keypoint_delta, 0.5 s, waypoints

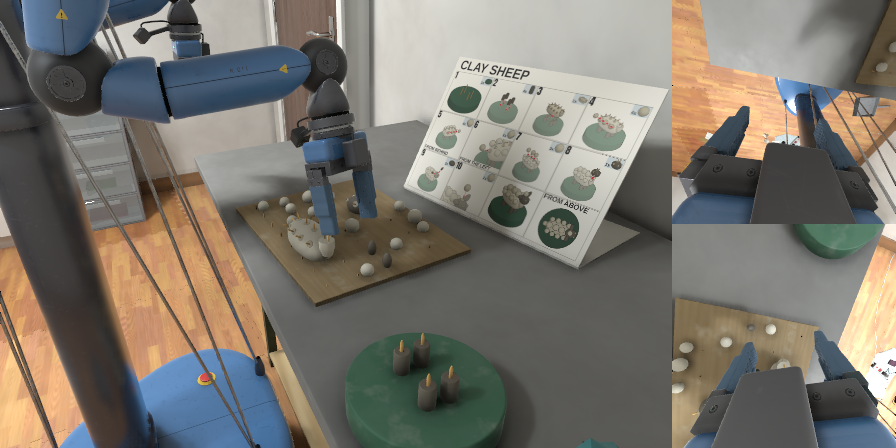R 8 342 664, 15 95 -28, -64 -12 -76, 83. L -326 253 1091, -7 100 -2, 39 0 -92, 94. Base. Camera 454, -2 47 88, 100 4 0

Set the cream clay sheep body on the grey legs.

R425520594538479458497503503 L500500500
